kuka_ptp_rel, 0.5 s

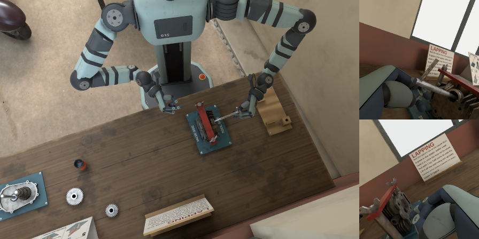R joints 50 45 57 132 -68 26 -70, 380 -14 100, 28 94 -17, 96 -29 -2, 0, tips 17 37 67, 15 40 104, 5 37 62, -8 34 55. L joints 99 69 19 113 -51 -8 -38, 449 207 107, 18 -93 -30, -98 -14 -17, 0, tips 12 -52 97, 18 -35 103, 4 -24 94, -9 -37 47. Torso joints 767. Base. Camera 834 -46 1335, -31 2 -95, 13 99 -2

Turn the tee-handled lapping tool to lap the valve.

R: PTP_REL {A1 0.02, A2 -0.18, A3 -0.10, A4 -1.24, A5 0.41, A6 -0.30, A7 1.25}
L: PTP_REL {A1 34.42, A2 2.17, A3 -4.81, A4 10.72, A5 55.73, A6 7.88, A7 58.63}
SET_torso({t1 4.2})
